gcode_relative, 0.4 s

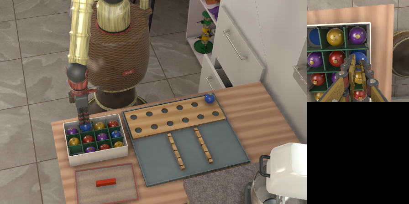R 480 -327 105, 0 1 -100, -98 19 0, 10. Base. Camera 1717 -641 1557, -61 32 -73, 43 90 3

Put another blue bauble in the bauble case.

G91 G1 X-0.2 Y0.0 Z-26.7 A-0.2 B-0.1 C0.0 S24.7
